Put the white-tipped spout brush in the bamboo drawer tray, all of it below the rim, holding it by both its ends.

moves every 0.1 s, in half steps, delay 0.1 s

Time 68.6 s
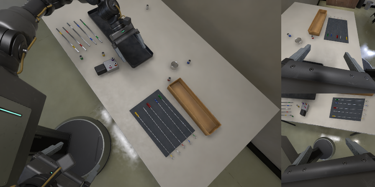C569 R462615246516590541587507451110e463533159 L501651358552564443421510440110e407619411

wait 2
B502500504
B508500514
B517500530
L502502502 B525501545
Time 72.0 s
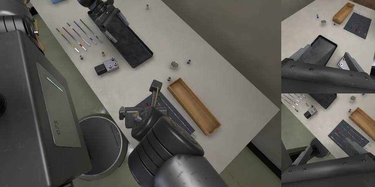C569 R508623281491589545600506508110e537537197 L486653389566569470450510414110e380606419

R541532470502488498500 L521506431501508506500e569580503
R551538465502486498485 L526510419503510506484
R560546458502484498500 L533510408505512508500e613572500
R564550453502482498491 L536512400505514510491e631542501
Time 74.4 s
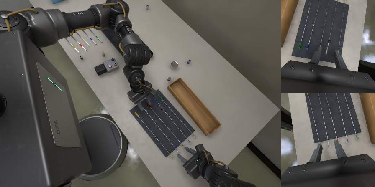C569 R557682247471588538580500560040e549587175 L516681301529588461420500440040e480620387

R498502502500500500478 L500502500500500500478
R494514505 L505514493
R489528509 L509528487
R489540511 L510540485
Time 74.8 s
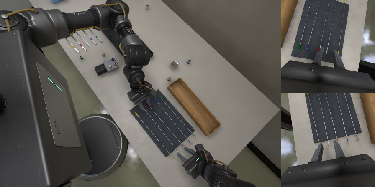C569 R556684248471588538580500560020e549588175 L516683300529587461420500440018e480623386

R489544511 L509546487
R493540507 L507542493
R494534503 L504536496
R498524502 L500524498
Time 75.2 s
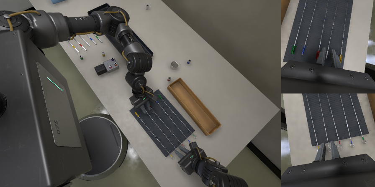C569 R555692250471588538580500560018e550594178 L518692298529588461420500440018e479629383

R498516500 L500514498
L500506500
hold
hold
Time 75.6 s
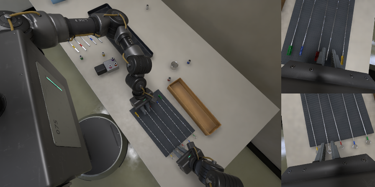C569 R554695250471588538580500560018e550595179 L518694298529587461420500440018e478630383

R502500500500500500482 L500506500500500500482
hold
hold
hold
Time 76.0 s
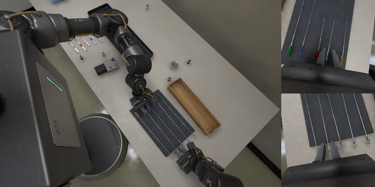C569 R554695250471588538580500560010e550595179 L518694298529587461420500440009e478631383

hold
hold
R500498500 L502504502
R500490500 L502496502
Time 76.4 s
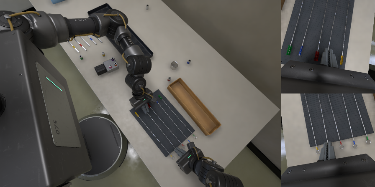C569 R554695250471588538580500560002e550595179 L518694298529587461420500440003e478631383

R500480500 L502484502
R500460502 L502460500
R500442500 L498442500
R500434500 L498434500
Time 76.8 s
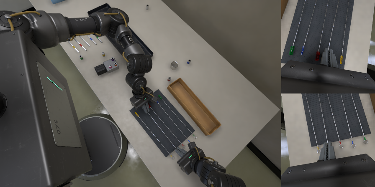C569 R554689250471588538580500560002e550590176 L519689298530587461420500440003e480625384

R498442500 L498442498
R500460500 L500458500
R500476500 L500474500
R500488500
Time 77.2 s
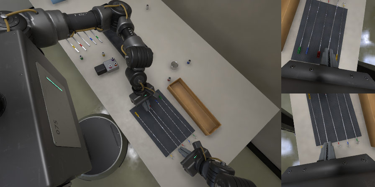C569 R554678250471588538580500560002e549585174 L518678298530587461420500440003e483618384

L500496500
hold
hold
hold
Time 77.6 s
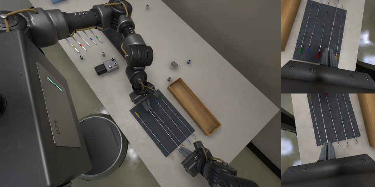C569 R554677250471588538580500560002e549585174 L518677298529587461420500440003e484618384

hold
hold
hold
hold
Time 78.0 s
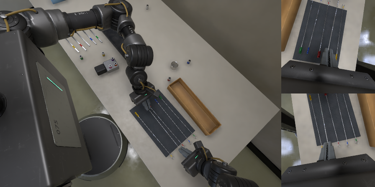C569 R554677250471588538580500560002e549585174 L518677298529587461420500440003e484618384

hold
hold
hold
L500500500
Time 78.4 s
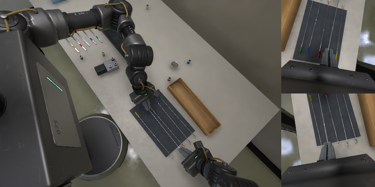C569 R554677250471588538580500560002e549585174 L518677298529587461420500440003e484618384

R502500502 L502500502
R511500509 L511500509
R524500518 L526500519500502500500
R543500532500502500500 L546500533
R561500544e520496560 L563500546
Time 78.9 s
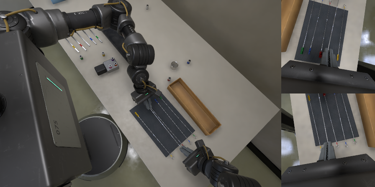C569 R558678252471588538580500560002e550585179 L522677301529587461420500440003e482617386

R574500557 L576500556
R585498564500502498500 L587500563500502500500
R587500563 L591500567
R591500563 L595500567500502498500
